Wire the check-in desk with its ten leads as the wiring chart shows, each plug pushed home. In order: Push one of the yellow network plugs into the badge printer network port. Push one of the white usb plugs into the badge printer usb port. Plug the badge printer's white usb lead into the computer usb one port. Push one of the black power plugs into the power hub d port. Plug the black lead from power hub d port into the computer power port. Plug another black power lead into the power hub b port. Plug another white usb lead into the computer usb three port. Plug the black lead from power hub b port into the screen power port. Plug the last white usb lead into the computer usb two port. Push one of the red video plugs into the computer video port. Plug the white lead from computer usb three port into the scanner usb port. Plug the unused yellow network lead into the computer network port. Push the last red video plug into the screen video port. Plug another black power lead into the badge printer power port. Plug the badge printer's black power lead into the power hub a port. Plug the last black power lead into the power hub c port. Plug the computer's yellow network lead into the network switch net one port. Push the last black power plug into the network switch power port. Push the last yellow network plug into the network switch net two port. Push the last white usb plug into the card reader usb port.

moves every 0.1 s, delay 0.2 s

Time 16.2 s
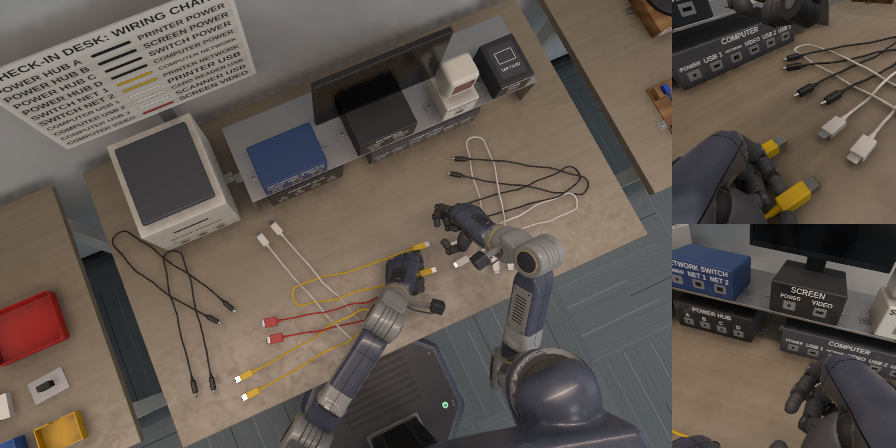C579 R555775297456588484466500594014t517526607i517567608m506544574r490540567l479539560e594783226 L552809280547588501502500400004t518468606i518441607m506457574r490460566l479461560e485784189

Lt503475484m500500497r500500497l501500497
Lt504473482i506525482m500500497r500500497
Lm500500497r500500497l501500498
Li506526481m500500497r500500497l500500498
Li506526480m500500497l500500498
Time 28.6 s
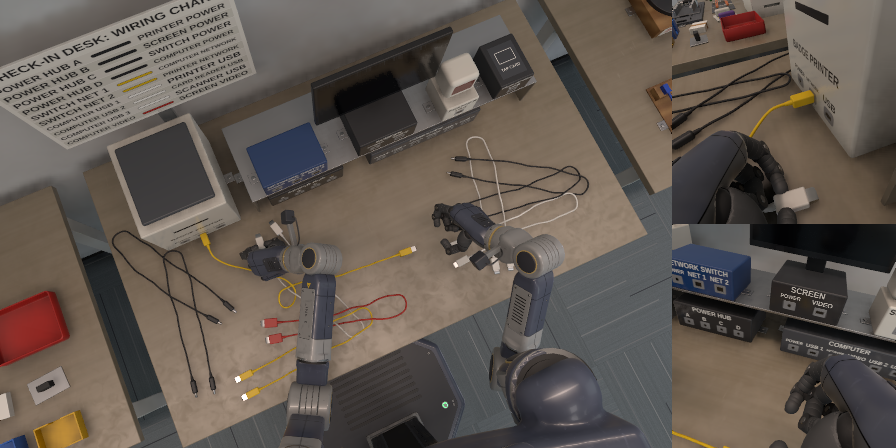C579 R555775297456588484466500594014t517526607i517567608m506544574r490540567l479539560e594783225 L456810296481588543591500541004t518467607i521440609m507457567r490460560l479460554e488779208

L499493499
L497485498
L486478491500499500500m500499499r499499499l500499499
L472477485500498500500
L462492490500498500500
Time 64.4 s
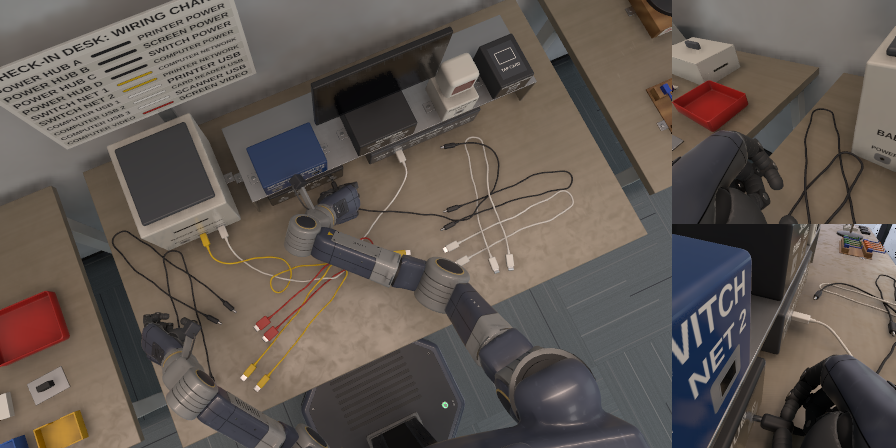C579 R500805330484588544594500534001t518536606i519558609m507545562r490543556l478542551e554765269 L416781253510588546598500479013t517473607i517433608m507457574r490460566l478461559e484785184

hold
hold
hold
hold
R498498503
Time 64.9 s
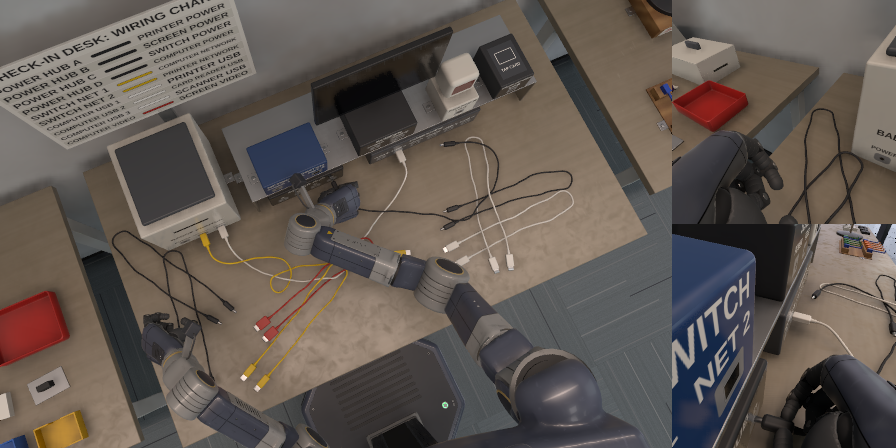C579 R500805330484588544594500534001t517536606i518559609m507545562r490543556l478542551e554765269 L416781253510588546598500479013t517473607i517433608m507457574r490460566l478461559e484785184

R497498504
R496498505
R496498505
R496498504
hold
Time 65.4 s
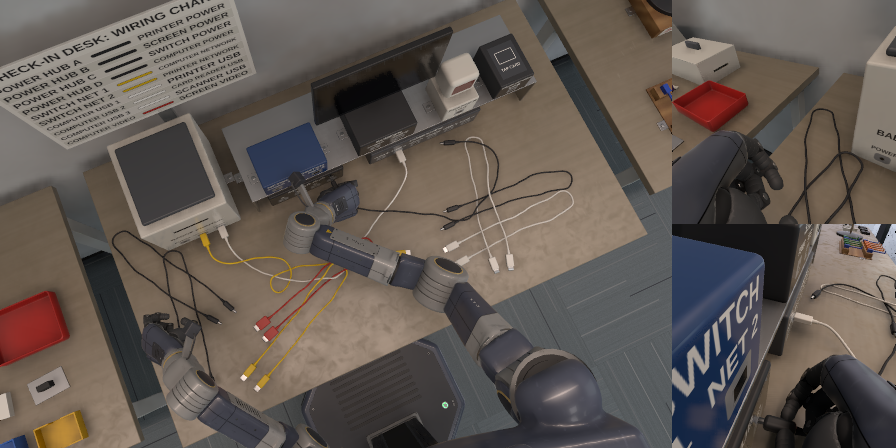C579 R500805331484588544594500534000t515537606i518559609m507545562r490543556l478542551e553764270 L417781253510588546598500479013t517473607i517433608m507457574r490460566l478461559e484785184

R497498503
Rt507524483i506473477
hold
hold
hold
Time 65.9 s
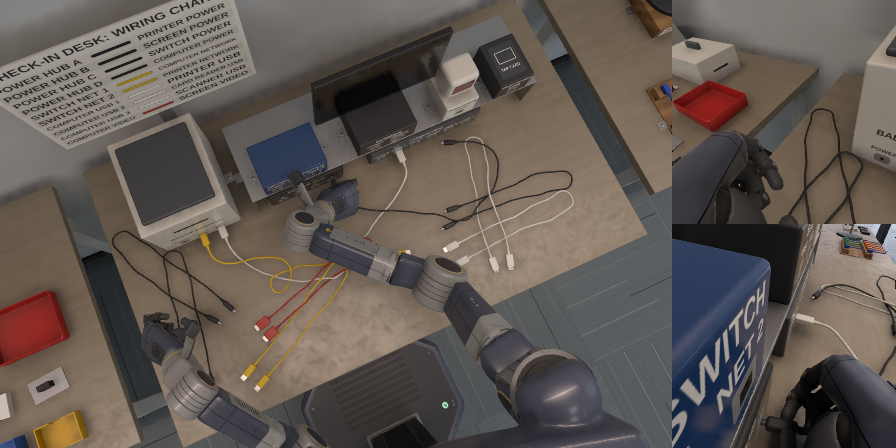C579 R500805331484588544594500534000t514537605i519559609m507545562r490543556l478542551e553764270 L417781253510588546598500479013t517473607i517433608m507457574r490460566l478461559e484785184

R496499503
R495499504t508523484i506474477
R494498505
R494498506
R495499504
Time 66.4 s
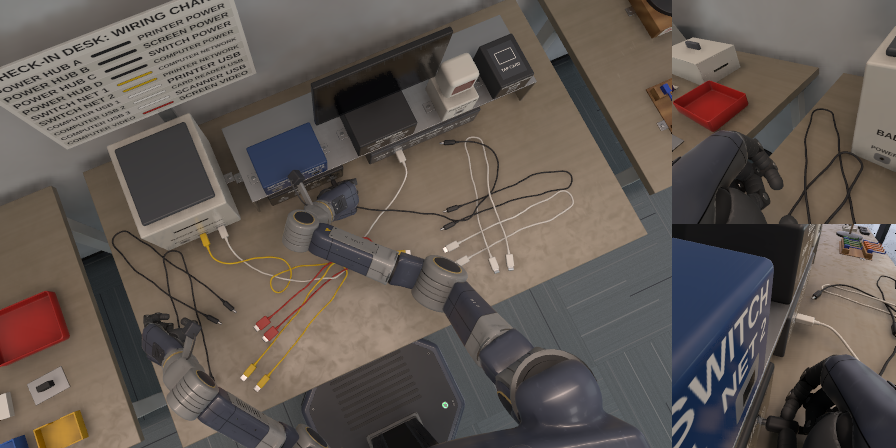C579 R499805332484588544594500534000t515537605i519559608m507545562r490543556l478542551e552763270 L417780253510588546598500479013t517473607i517433608m507457574r490460566l478461559e484785184

hold
hold
R499498500
R502499497t506518489i505478484
R502499497t502507497i501492496
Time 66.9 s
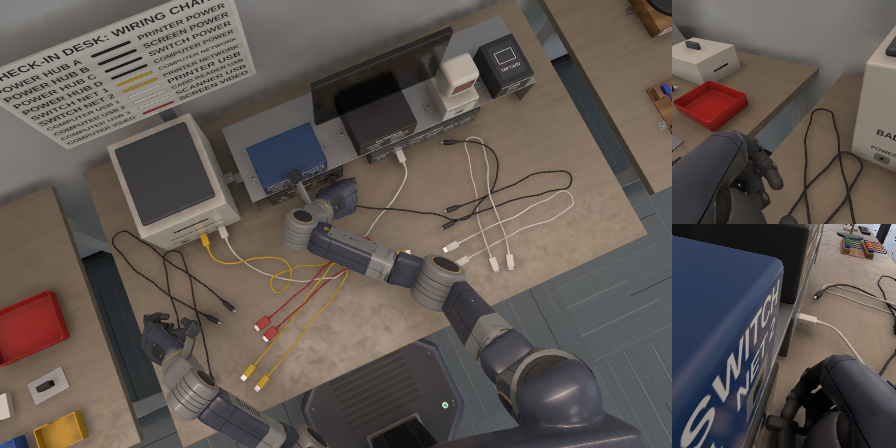C579 R499805332484588544594500534000t515537605i519559608m507545562r490543556l478542551e552763270 L417781253510588546598500479013t517473607i517433608m507457574r490460566l478461559e484785184

R502499497t499500500i500501500
Rt499498499i500502500
Rt499497500i500504500
hold
Rt500498500
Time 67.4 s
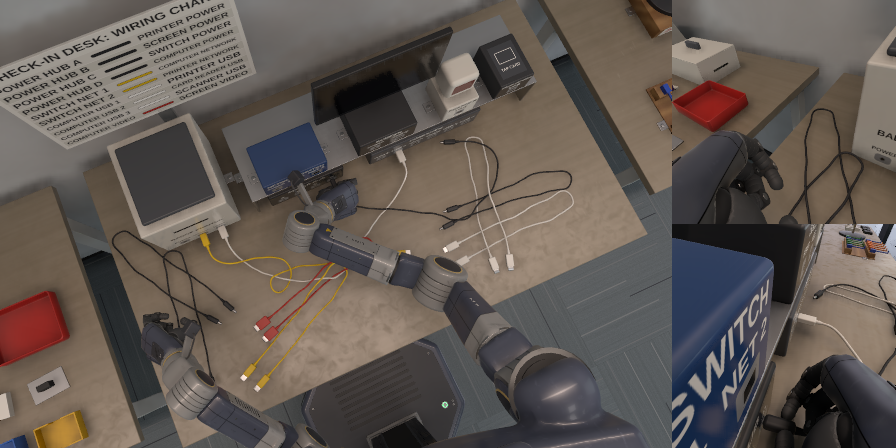C579 R499805332483588544594500535004t515534605i518561609m507545562r490543556l478542551e553764270 L416781253510588546598500479013t517473607i517433608m507457574r490460566l478461559e484785184

Rt501499500m500499505r500498503l500500502
R501499499t502499500i500500499m500499506r500498506l501498505
R502494497m500500506r500499505l501497504
R505487492t501496501i499503500m500500506r500500503l501498504e506501503
R516481476i499503500m500499505r500500502l500500503e517510497
R528479464m500499504r500500502e527518489
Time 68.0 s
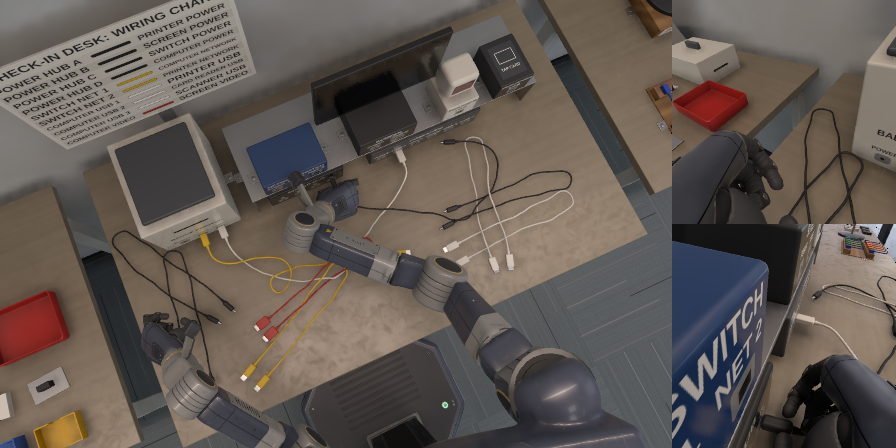C579 R500803331483588544594500535006t517532606i518563608m507544569r490541561l479539556e555765270 L416781253510588546598500479013t517473607i517433608m507457574r490460566l478461559e484785184

R543485479r500500502l500500502
R555493503r500500502
R558498520r500500502
R556500528500499499500r500500502l501500501e537509488
R555501530500493499500e538509483
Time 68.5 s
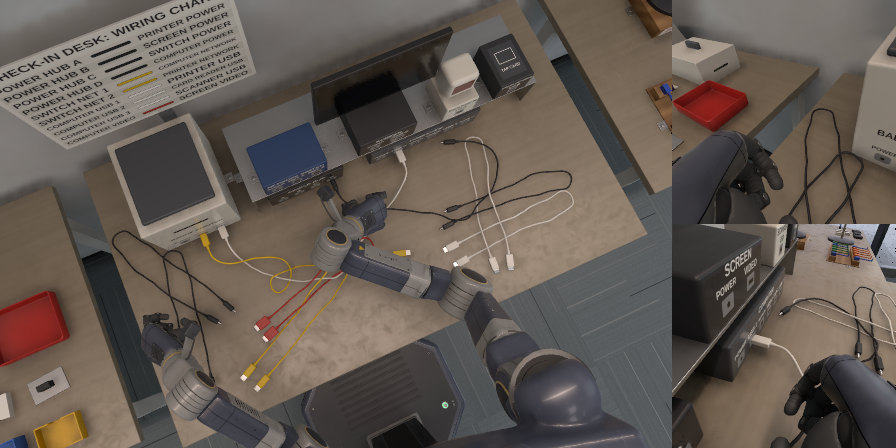C579 R521796324483588544594501535010t517529607i517565608m507543574r490541564l478539559e574774263 L416781253510588546598500479013t517473607i517433608m507457574r490460566l478461559e484785184

R555501529500485500500e538511473
R553501527500478500500e534512466
R550500526500473500500e527509465
R549500526501471500500e522505472
R549501527501471500500e523499484
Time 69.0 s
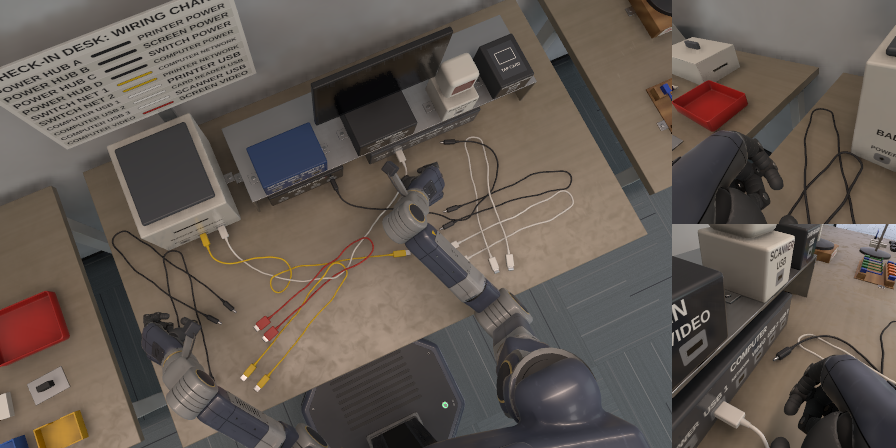C579 R551797340473589537581501559011t517529607i517566608m507543574r490541566l479539560e593780248 L417781253510588546598500479013t517473607i517433608m507457574r490460566l478461559e484785184

R550505528501473500500e527493497
R549507527501476501500
R539508521501484501500
R526507513501492500500
R512504506501497500500
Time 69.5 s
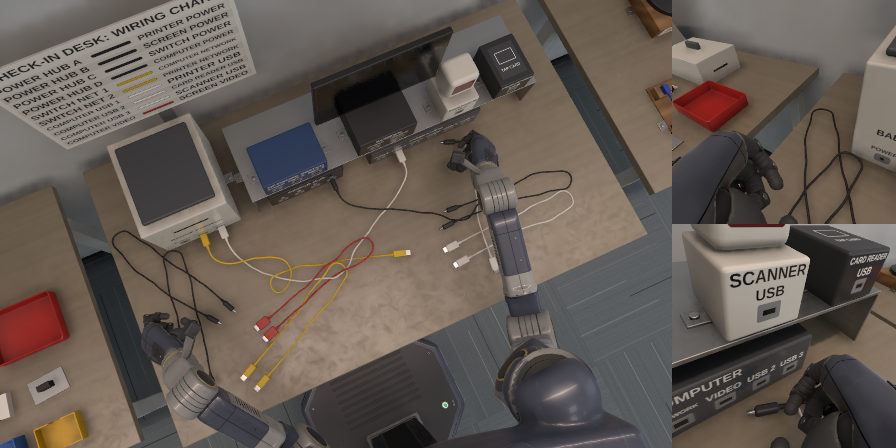C579 R577799354458588520544500590011t517529607i517566608m507543574r490541566l479539560e607776246 L417781253510588546598500479013t517473607i517433608m507457574r490460566l478461559e484785184

hold
hold
hold
hold
hold
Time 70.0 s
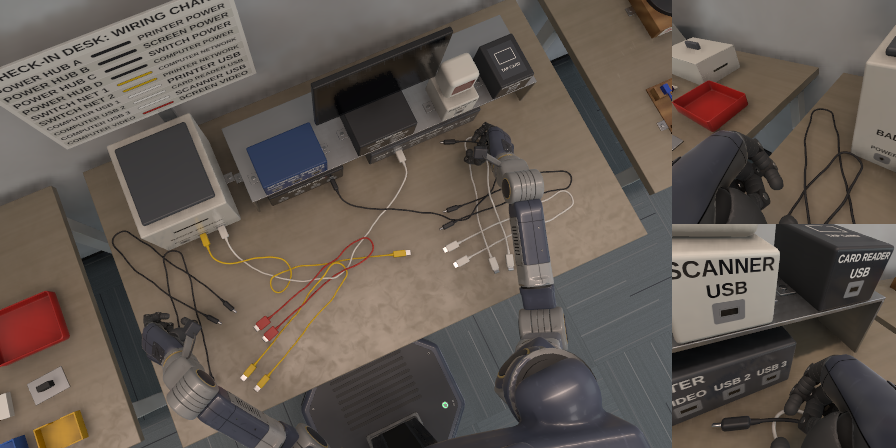C579 R581801357457588519540500592011t517529607i517566608m507543574r490541566l479539560e608775247 L417781253510588546598500479013t517473607i517433608m507457574r490460566l478461559e484785184

R499499499
R498499498
hold
R499500499
hold
hold
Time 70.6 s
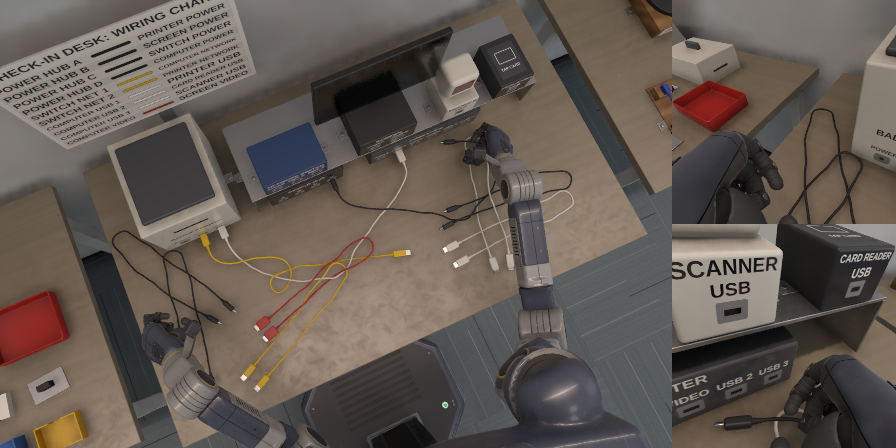C579 R581801356457588519540500592011t517529607i517566608m507543574r490541566l479539560e608775247 L417781253510588546598500479013t517473607i517433608m507457574r490460566l478461559e484785184

R495500502500502501500t500496500i500504500
R489501504501504503500
R486502505502505504500
R485503506502507504500
R484504506502507504500t500499500
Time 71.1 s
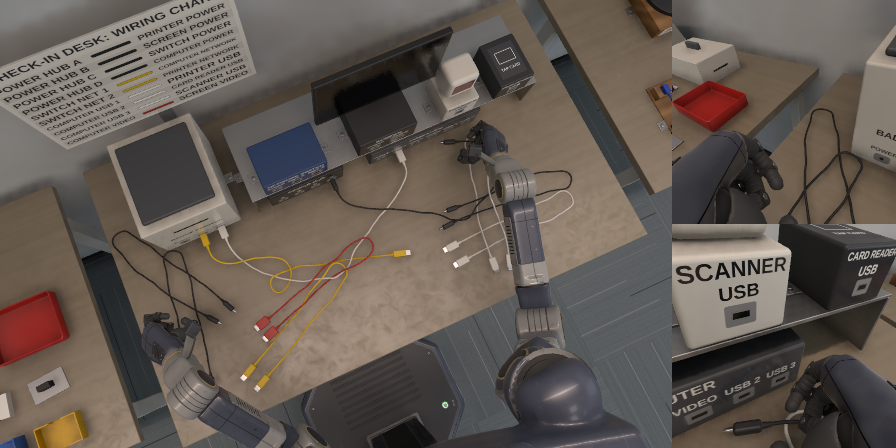C579 R577802358455586522544500590016t517525607i517569608m507543574r490541566l479539560e606776248 L417781253510588546598500479013t517473607i517433608m507457574r490460566l478461559e484785184

R485506506503506504500
R490511503502504503500
R495514501
R499511500
R500506499e502499500
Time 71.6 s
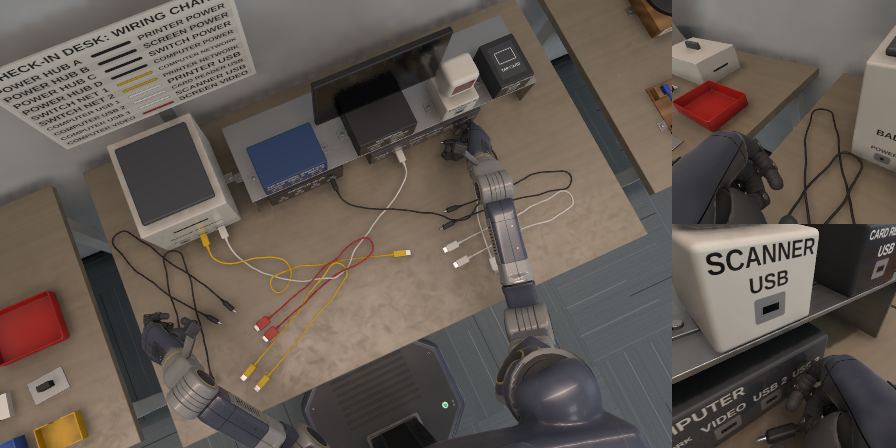C579 R570807361452583529552500585017t517524607i517569608m507543574r490541566l479539560e601777248 L417781253510588546598500479013t517473607i517433608m507457574r490460566l478461559e484785184

R500503498
R499503497
hold
Rr501499500
Rt500504500i500496500
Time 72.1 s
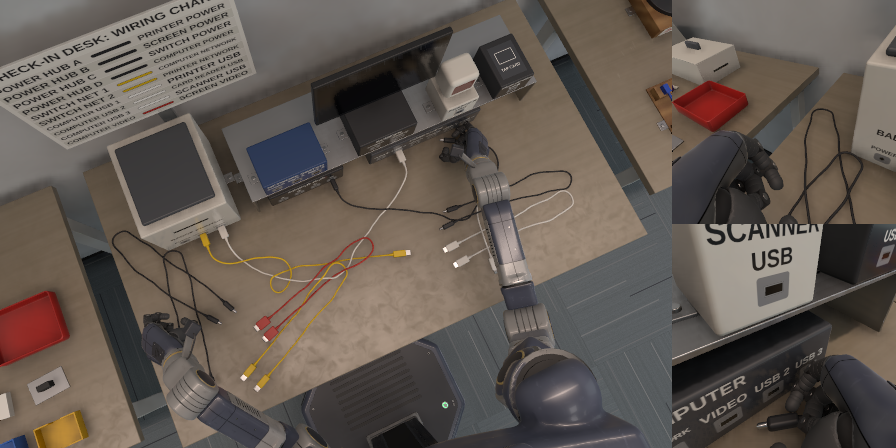C579 R570809361452583529552500585017t517524607i517569608m507543574r490541566l479539560e602777248 L417781253510588546598500479013t517473607i517433608m507457574r490460566l478461559e484784184

Rt500505500i500495500
Ri500495500
Ri500495500
Ri501495500
Rt501502500i501495500
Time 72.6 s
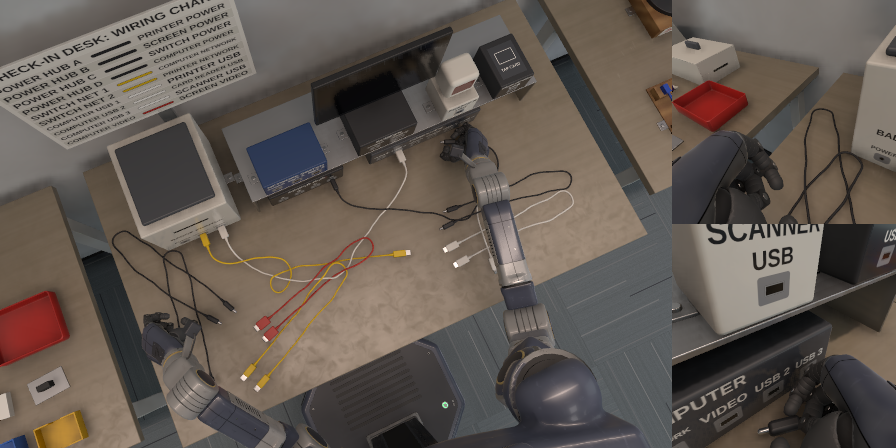C579 R570809361453583529552500586009t517529607i518564608m507543574r490540566l479539560e602777248 L417781253510588546598500479013t517473607i517433608m507457574r490460566l478461559e484785184

Rt500503500i500499500
Rt501504498i501495497r500500499
Rt502515492i503484491m500500498r500500497l500500498
Rt503524486i505476484m500500497
Rt504526484i506475481m500500497r500500497l500500497
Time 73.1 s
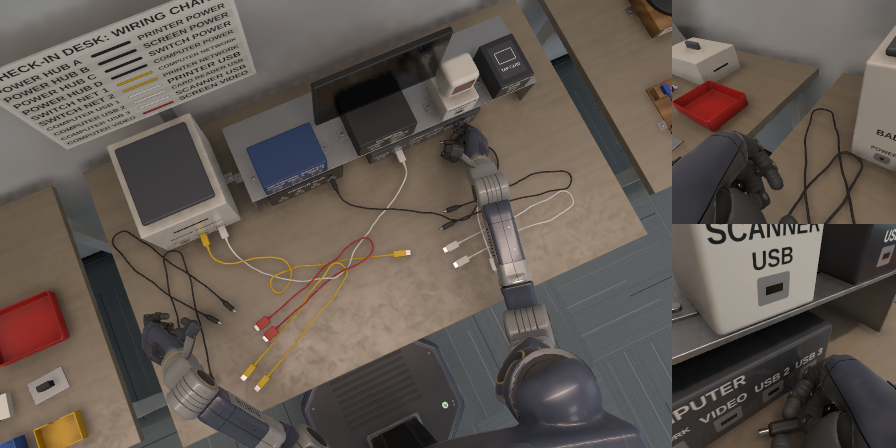C579 R570809361453583529552500586003t517533605i518559607m507543573r490540565l479539559e602777248 L417781253510588546598500479013t517473607i517433608m507457574r490460566l478461559e484785184

Ri506475481m500500497r500500497
Rm500500497r500500497l501501498
Rt503525483i506474480m500500497r500500497l501501498
Rt503525481i506473479m500500497r500500497l500501498
hold
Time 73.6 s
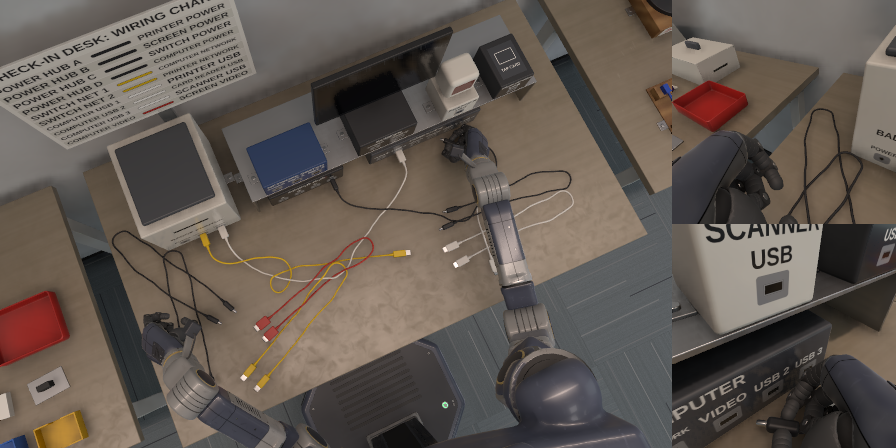C579 R570809361452583529552500585000t518536606i518559608m507543568r490540560l479540555e602777248 L417781253510588546598500479013t517473607i517433608m507457574r490460566l478461559e484785184

Rt504526480m500500497r500501498l500500498
hold
Ri506472478m500501498r500501498l500501498
hold
hold
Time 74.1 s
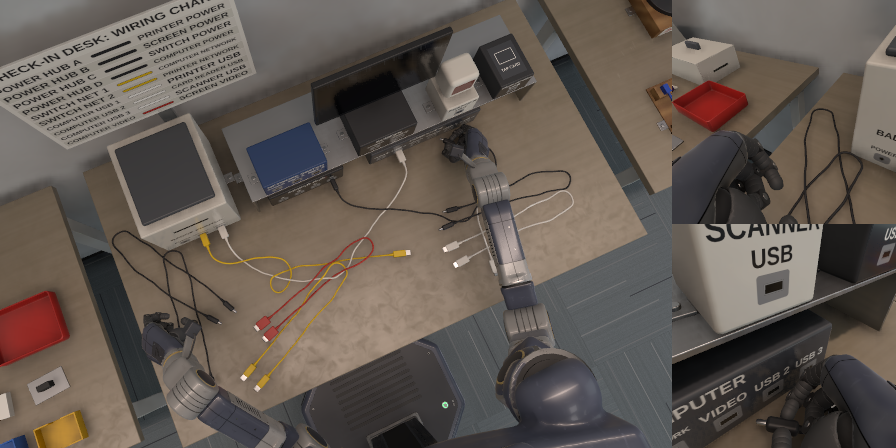C579 R570809361452583529552500585000t518537607i519559609m507544564r490541558l479541553e602777248 L417781253510588546598500479013t517473607i517433608m507457574r490460566l478461559e484785184

Rm500501499r499501499l500501499
R499498498
R499491498
R496483495500503500500t503525480r500501499
R487473487499512498500t502522484i505475483m500500499l500500499
R478474477497520497500t501518488i504478487m500501498r500501498l500500498
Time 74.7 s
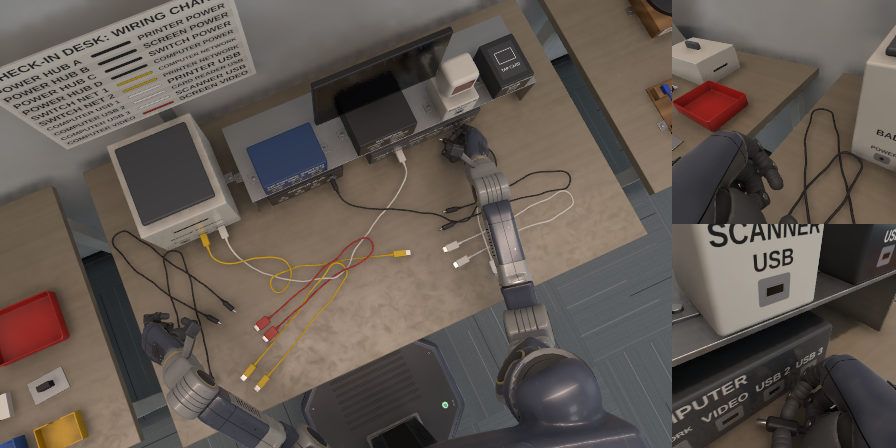C579 R570807361452583529553500585001t518537607i519559609m507545563r490542556l478542551e601778248 L417781253510588546598500479013t517473607i517433608m507457574r490460566l478461559e484785184

R473485472496527497500t501515490i503481489
R470496469496531497500t502519487i504479486r500501499e481500514
R468499468497530496500t502523484i505476483m500499501r500501501l501500501e481496522
R466500466497525497500t502525482i505475480e479495521
R463501462498514499500t503527479i506473477e481498510
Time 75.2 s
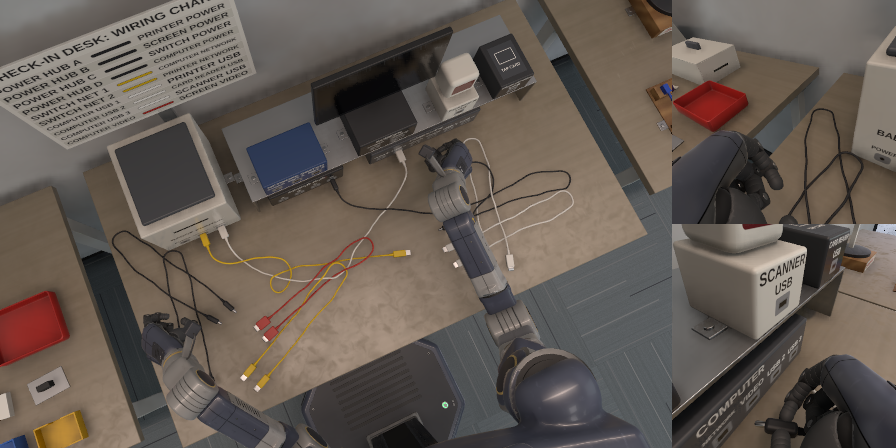C579 R557799348473587541584501554001t518535607i519557609m507546561r490543554l478542549e591779252 L416781253510588546598500479013t517473607i517433608m507457574r490460566l478461559e484785184

R461504468t504529478i507472476e484499505
R460512485e484496513
R466516502t504528479i507472477
R479513510t503524482i506475481
R491508510t503525481i506474480
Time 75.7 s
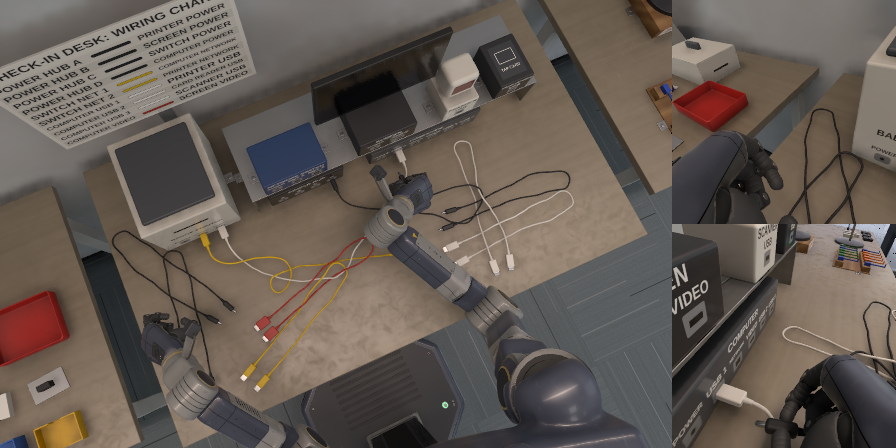C579 R537803334482588544592500538001t518535608i518557610m507545562r490544556l478542550e581777259 L416781253510588546598500479013t517473607i517433608m507457574r490460566l478461559e484785184

Ri506474479
Rt502522484i505477483m500500499r500500499
R501499499t502518488i504481487m500501499l500500499
Rt501515490i503483489
hold
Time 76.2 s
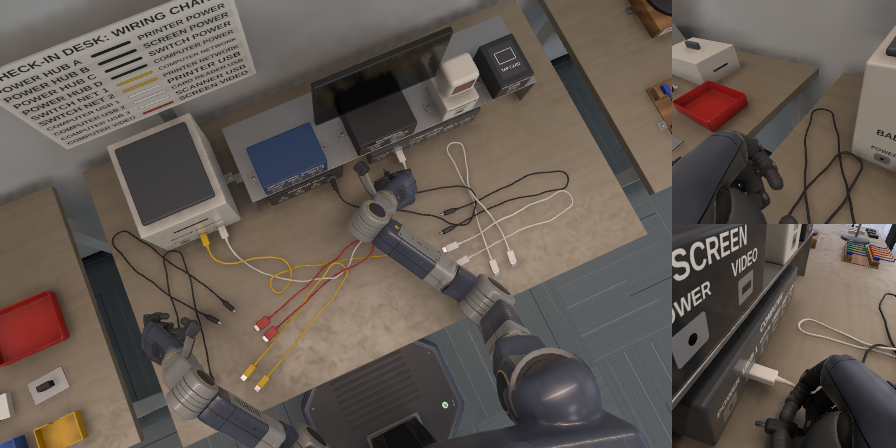C579 R533806338482588543592500538001t518535608i519557610m507545562r490543555l478542550e580776261 L417781253510588546598500479013t517473607i517433608m507457574r490460566l478461559e484785184

Rm500499501l500500501
R501499500
hold
hold
R500499502502502500500
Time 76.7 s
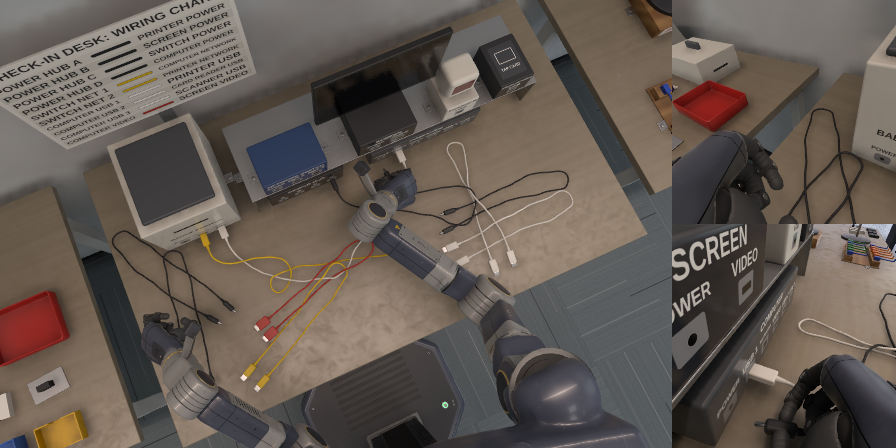C579 R533806338482588543592501538001t518535607i519557610m507545562r490543555l478543550e580776261 L416781253510588546598500479013t517473607i517433608m507457574r490460566l478461559e484785184

R499499506503504501500
R498499507504505502500
R498498507505506502500
R498499506504505501500
R498499506502503501500
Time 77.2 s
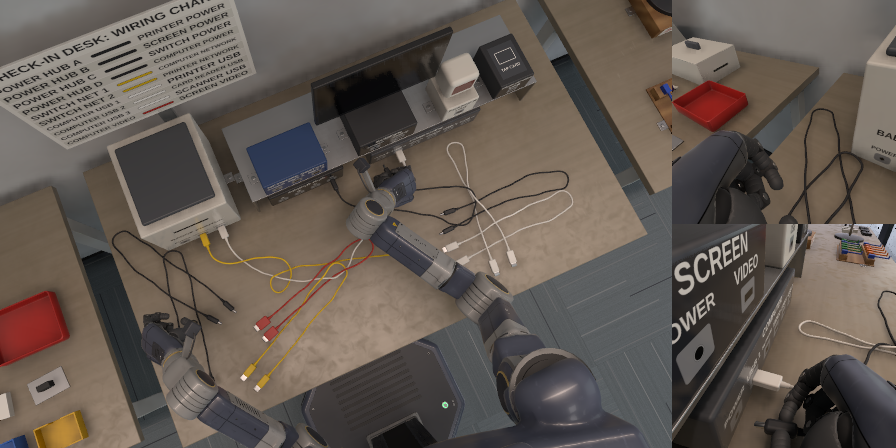C579 R532805341483586549595501533001t518535607i519557610m507545562r490543555l478543551e577774263 L416781253510588546598500479013t517473607i517433608m507457574r490460566l478461559e484785184

hold
hold
hold
hold
hold
R500499500
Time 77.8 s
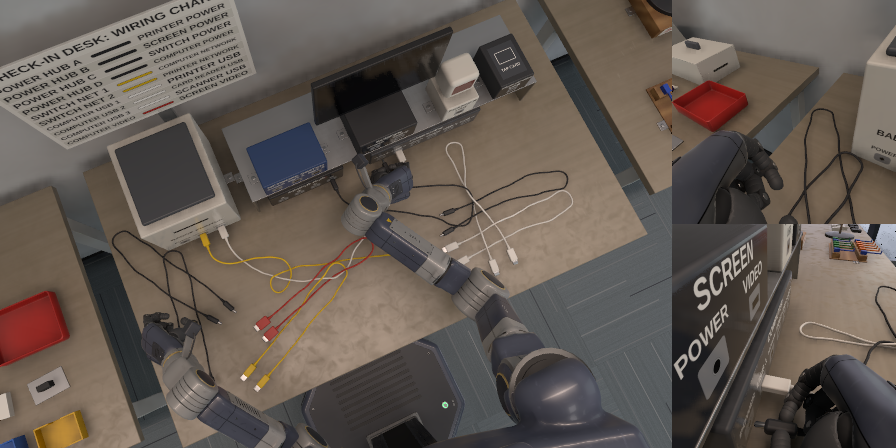C579 R531805343484584551596501529001t518535607i519557610m507545562r490543555l478543551e576774264 L416781253510588546598500479013t517473607i517433608m507457574r490460566l478461559e484785184

hold
R500499501
R499499502
R498499503
R499499503
hold
